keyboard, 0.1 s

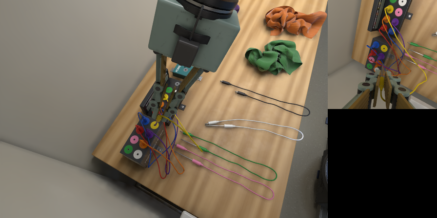R -59 376 205, -39 89 -23, 90 32 -28, 10. Base. Camera 615, -13 87 48, 99 14 0

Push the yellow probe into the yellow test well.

> a9 f1 w11 k2 e2 l3 x10
